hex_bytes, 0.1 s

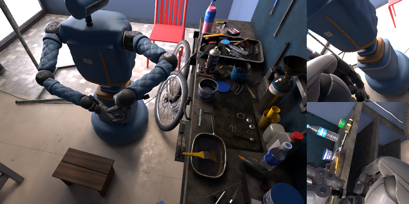R -136 792 592, 97 -4 23, 23 44 -87, 0, tips 18 36 108, 24 52 109, 6 45 63, -14 43 56. L -140 750 592, -1 100 0, 45 0 -89, 24, tips 17 -27 123, 25 -68 125, 6 -67 124, -13 -41 66. Camera 876, 0 76 65, 100 0 0

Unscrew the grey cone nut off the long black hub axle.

8008067FC800800800FFF8008008008008008008008008008008008007F87FF8058037F5AA4BEA800800800800800800800800800800800800
